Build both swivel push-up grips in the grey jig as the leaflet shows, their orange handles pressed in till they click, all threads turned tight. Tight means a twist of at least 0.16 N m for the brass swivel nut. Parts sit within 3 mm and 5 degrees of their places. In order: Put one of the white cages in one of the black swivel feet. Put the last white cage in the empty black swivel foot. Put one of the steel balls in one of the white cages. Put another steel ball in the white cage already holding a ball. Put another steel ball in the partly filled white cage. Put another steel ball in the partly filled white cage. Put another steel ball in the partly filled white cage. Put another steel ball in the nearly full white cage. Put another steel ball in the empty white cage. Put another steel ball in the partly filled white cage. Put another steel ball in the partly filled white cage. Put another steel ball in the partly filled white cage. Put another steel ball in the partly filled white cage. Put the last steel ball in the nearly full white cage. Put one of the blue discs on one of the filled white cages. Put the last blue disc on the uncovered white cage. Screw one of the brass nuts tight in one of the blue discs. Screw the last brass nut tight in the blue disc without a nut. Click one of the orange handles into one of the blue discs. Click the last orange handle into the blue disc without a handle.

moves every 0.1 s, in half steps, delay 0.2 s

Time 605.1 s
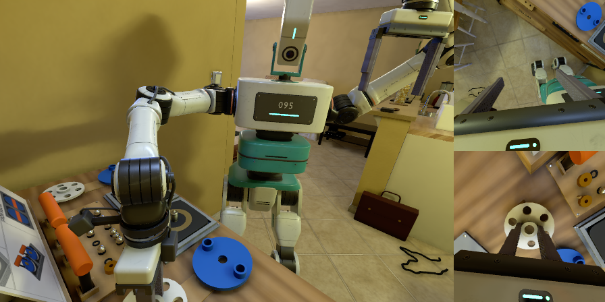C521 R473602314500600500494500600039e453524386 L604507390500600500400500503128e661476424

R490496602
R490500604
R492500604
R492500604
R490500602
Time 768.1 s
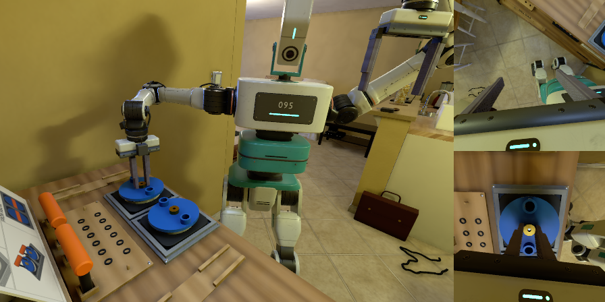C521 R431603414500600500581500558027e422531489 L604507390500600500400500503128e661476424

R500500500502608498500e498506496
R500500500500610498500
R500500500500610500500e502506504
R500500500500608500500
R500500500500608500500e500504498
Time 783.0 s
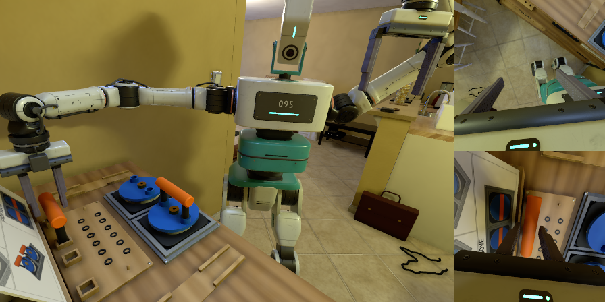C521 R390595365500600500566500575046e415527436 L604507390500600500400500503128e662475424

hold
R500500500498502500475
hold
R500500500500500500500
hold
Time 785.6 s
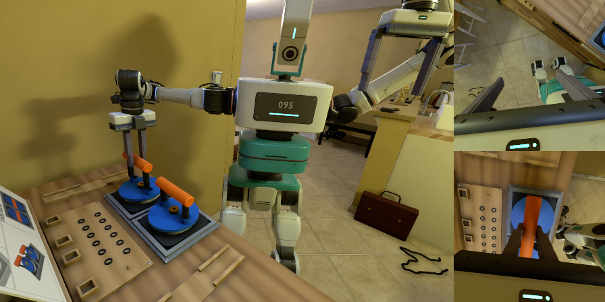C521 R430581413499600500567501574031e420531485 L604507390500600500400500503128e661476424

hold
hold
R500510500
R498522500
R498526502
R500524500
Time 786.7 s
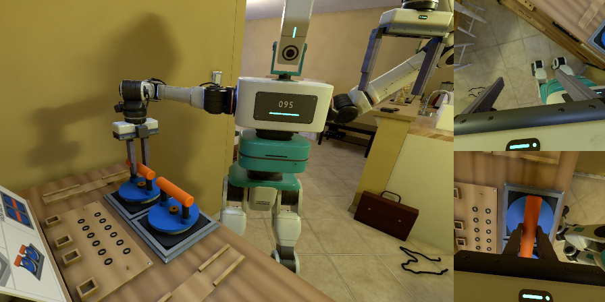C521 R431588414499600499567501574031e421528488 L605507390500600500400500503128e661475424

R500526502
hold
hold
R500516502
R500506502
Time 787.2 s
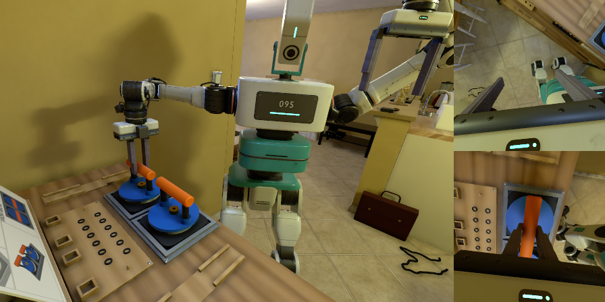C521 R431588414499600499567501574031e421528488 L605507390500600500400500503128e662475424

R500500502
R500492502
hold
hold
hold
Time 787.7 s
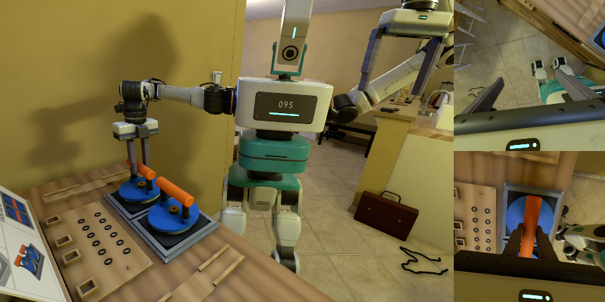C521 R431588414500600500567500574031e421528488 L604507390500600500400500503128e661475424

R500496500
R500500500500502500519
hold
R500500500
hold
hold
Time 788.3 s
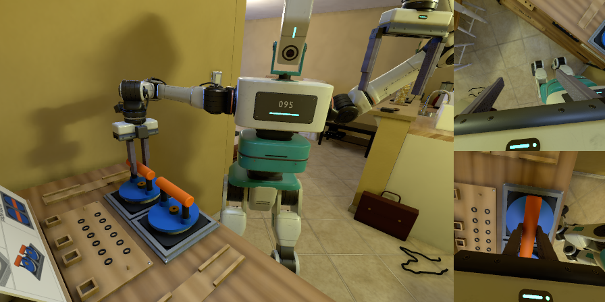C521 R431588414500600500567500574031e421528488 L604507390500600500400500503128e661475424

hold
R500498500
R500478500e498508496
R500454500
R500432498e493486487 Le500500498
R496418496e494466481
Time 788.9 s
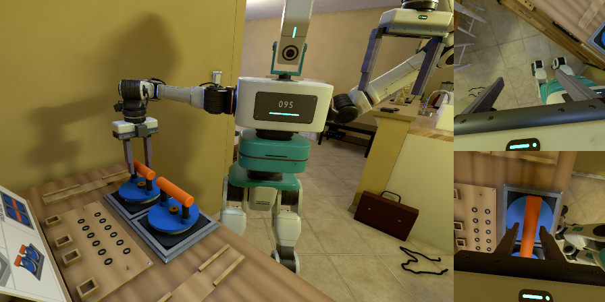C521 R431586414500600500567500574050e421528488 L604507390500600500400500503128e661475424

R486420482e490460469
R473432471e486468460
R468454462e487472458
R466472460e490472463
R470484466e493478471
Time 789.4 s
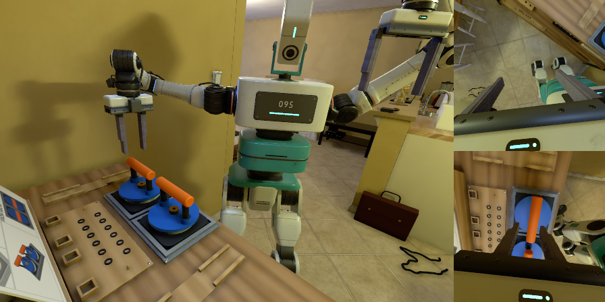C521 R428566410500600500567500574050e419522481 L605507390500600500400500503128e662475424

R477490475e495490475
R487494486e497494488
Re500496498
hold
R500500500
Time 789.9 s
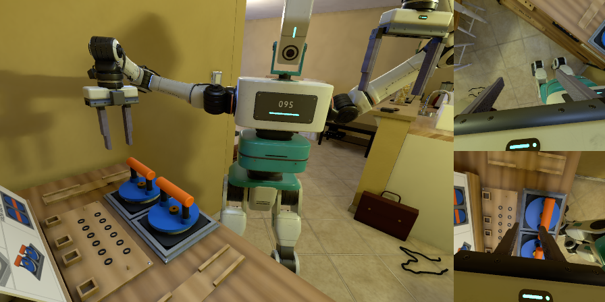C521 R421561403501600501567499574050e417517474 L604507390500600500400500503128e662475424

hold
hold
hold
hold
hold
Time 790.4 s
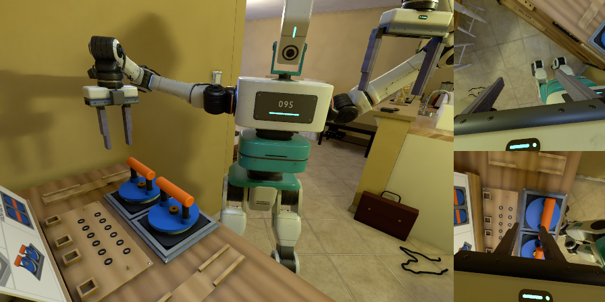C521 R421561403500600500567500574050e417517474 L604507390500600500400500503128e662475424

hold
hold
hold
hold
hold
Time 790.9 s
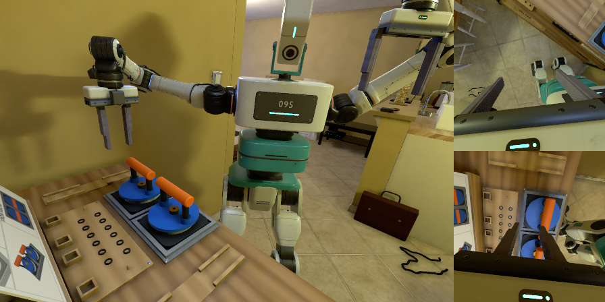C521 R421561403500600500567500574050e417517474 L604507390500600500400500503128e662475424

done
